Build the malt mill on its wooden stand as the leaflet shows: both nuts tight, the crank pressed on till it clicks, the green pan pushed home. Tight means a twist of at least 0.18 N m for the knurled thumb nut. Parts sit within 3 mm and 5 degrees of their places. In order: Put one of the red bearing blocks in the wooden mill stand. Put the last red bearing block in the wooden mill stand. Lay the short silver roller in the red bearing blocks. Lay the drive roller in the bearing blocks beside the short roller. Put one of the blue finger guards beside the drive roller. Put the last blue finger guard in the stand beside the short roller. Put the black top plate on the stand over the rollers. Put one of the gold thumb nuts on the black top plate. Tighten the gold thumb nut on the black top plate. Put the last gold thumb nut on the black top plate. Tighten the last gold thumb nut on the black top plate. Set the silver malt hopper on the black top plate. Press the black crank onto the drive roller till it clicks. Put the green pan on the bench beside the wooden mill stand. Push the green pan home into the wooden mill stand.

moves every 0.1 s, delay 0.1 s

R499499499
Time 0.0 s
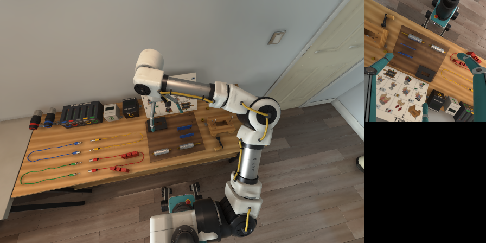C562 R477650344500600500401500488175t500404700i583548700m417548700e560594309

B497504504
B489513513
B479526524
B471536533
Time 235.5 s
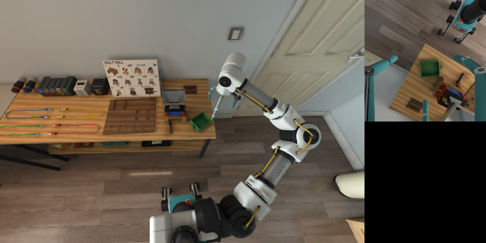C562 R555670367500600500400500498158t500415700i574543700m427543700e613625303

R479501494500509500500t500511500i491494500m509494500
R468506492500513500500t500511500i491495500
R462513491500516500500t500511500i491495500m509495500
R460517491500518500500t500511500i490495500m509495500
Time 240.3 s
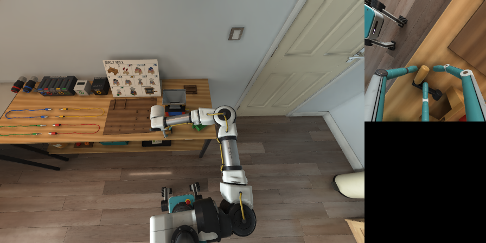C562 R472742360507600505487496599046t500471700i525515700m475515699e552643332

Rt500506500i495497500m504497500
Rt500506500
Rt500506500i495497500m504498500
Rt500506500i495497500m504498500
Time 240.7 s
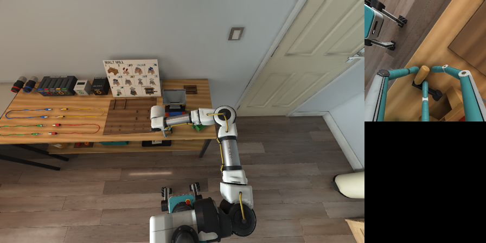C562 R472742360507600505487496599035t500477700i521512700m479512699e552643332

Rt500506500i495497500m504498500
Rt500502499i499499499m500499500
Rt500513495i485490494m515491495
Rt500525490i470481486m529482487
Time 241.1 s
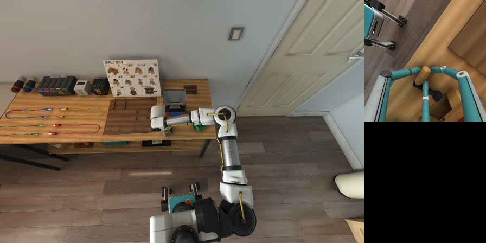C562 R472742360507600505487496599030t500480700i518511700m480512700e552643332

Rt500534486i460476479m539476480
Rt500533486i467476482m531476483
Rt500535485i479476486m520477488
R500498498t500533486i482476488m518476489
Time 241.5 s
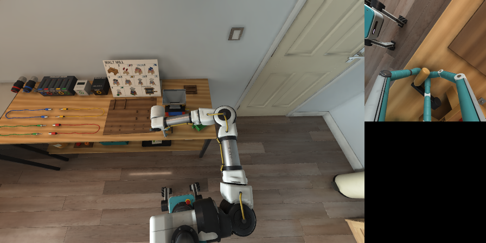C562 R472742360507600505487496599013t500482699i504509695m495510695e552643332

R500492498t500532487i482475488m517475489e500493499
R499485499i483474488e500492499
R499480500t500533486i484474488m516475488e501488498
R499480499m515475489e500492499
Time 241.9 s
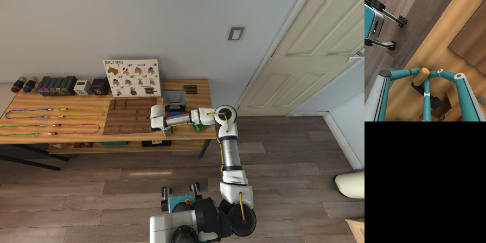C562 R472739360506600505486496599013t500480699i504508695m495508695e552640331

R499485499i485475489m514475489
R499491499
Ri487475490m513475490
hold
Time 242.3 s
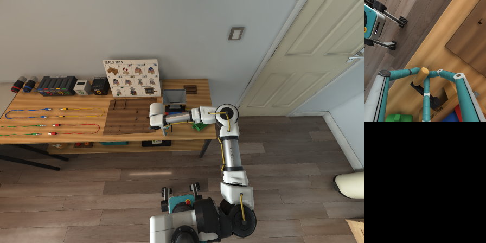C562 R472735360506600505487496599012t500480699i504507695m494507695e553638331

Rt500536485i489474490m511475490
hold
R503496495500496499500i490474491m510474491
R509490489499489499500
R519485483498479499500i492474491m508474491
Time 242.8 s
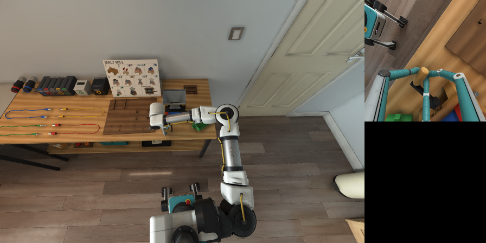C562 R473734359507600505484496599012t500479699i504506696m494507695e554637330

R530482478498470499500
R541482479497463498500i493474491m507474491e545489493
R548483484497458498500e550489490
R552485492497456497500
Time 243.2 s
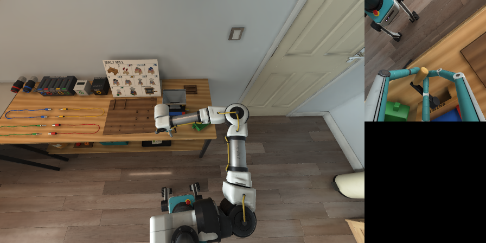C562 R484729353506600505450499587012t500479699i505505696m494506695e568633328

R554488500497456497500
R555490507497456498500
R555492513497455499500
R553493518497455500500e548507482
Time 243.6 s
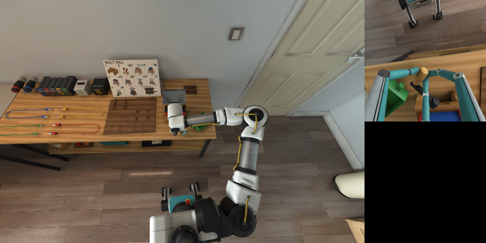C562 R502726354506600505414502550012t500478699i505504695m493505695e587634324

R551495522497456501500t500538484i493476492m507475492e544507481
R547496526498458502500
R544496529498459503500
R541497531499459504500
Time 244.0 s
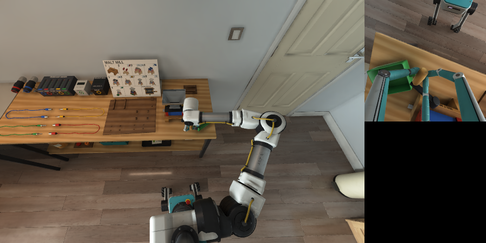C562 R519724362501600504400501501011t500478699i505504695m493505695e600637317

R539498533500460504500
R537499535501460504500e518510490
R534499537502460504500
R531500540502460505500t500539483i494476493
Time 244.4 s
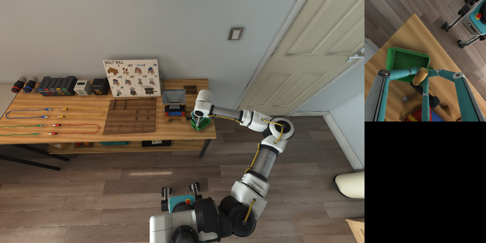C562 R532724373494600502411496455011t500478699i505504695m493505695e607641313

R527500543503460505500
R523500545504460505500
R517500546505461505500e485511512
R509500547505461505500e475511518
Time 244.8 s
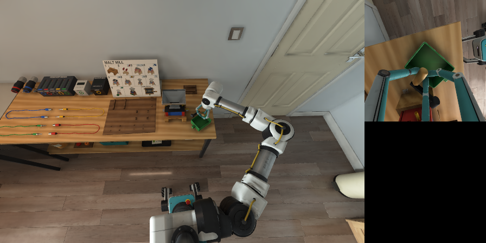C562 R542724390487599500446493416011t500478699i505504696m493505695e605645315

R501500548506461505500e466510522
R492500547506461505500e457512525
R484500544507462505500e451514526
R476500534506469505500e452512522
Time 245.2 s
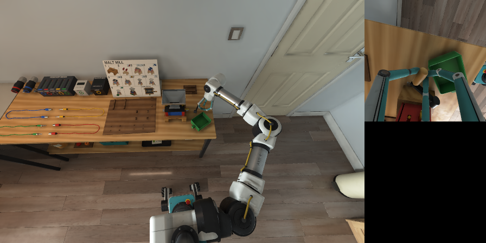C562 R541725405481598499483495402011t500479699i505504696m493505695e592648323

R471499520505480503500e462508517
R474498508503490501500e474504510
R483497501
R493498499501499500500m506476493
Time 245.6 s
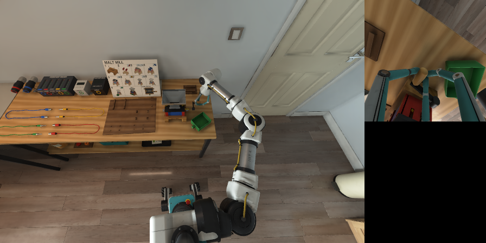C562 R532725412478598498507499400011t500479699i505504696m493505695e582650327

hold
R499498498
hold
hold
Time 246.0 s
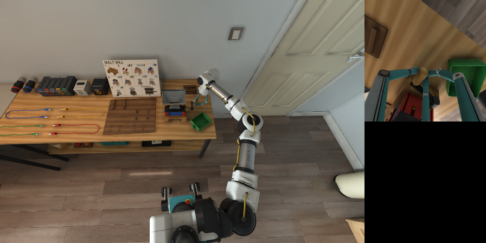C562 R532725412478598498507500400011t500479699i505504696m493505695e582650327

hold
hold
R499498498
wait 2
R498498498500501504500
R496498497500501507500
R495498497
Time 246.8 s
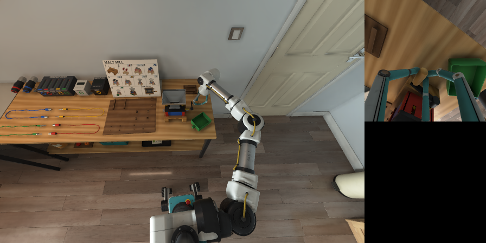C562 R531725412475597499507500400011t500479699i505504696m493505695e584650326

R494498497
R493498498500500501500
R493498498
R492498498
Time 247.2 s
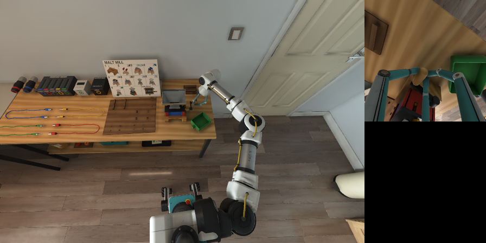C562 R529724412472596499506500400011t500479699i505504696m493505695e584651326

R491498498
R492499498
hold
hold
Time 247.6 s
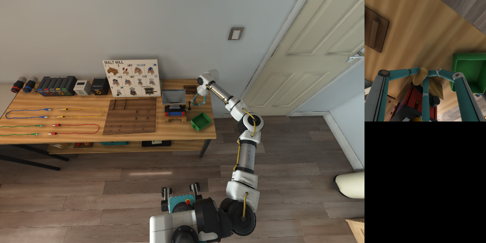C562 R526725411472596499506500400011t500479699i505504696m493506695e583651327

hold
R497498498500500501500
R496498499500500502500
R495498499
R494498499
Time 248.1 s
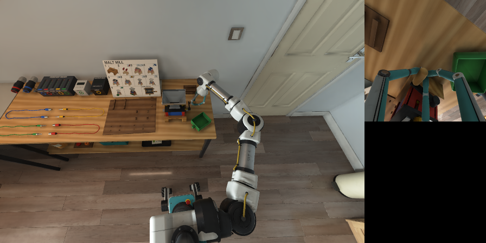C562 R526725411470596498506500400011t500479699i505504696m493506695e583651327

R493498498
R493498498
R494498498
R493498498
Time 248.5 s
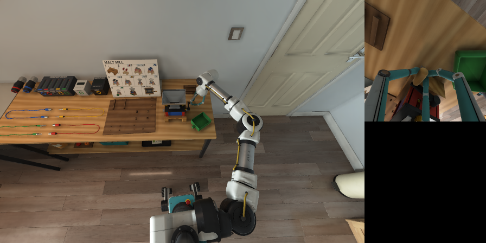C562 R524725411470595498506500400011t500479699i505504696m494506695e582651327

hold
hold
R500498498
R504498498
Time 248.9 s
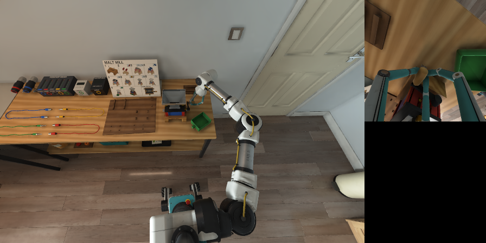C562 R523725411470595498506500400011t500478699i506503696m494505695e581651327

R506498498
R506498498
R505498499e499499500
R504498499e498497500
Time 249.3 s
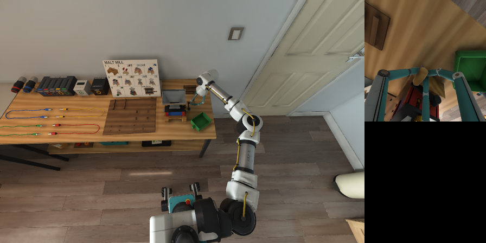C562 R525725411470595498506500400011t500478699i506503696m494505695e583651327

Re497499501
hold
R500499498
hold
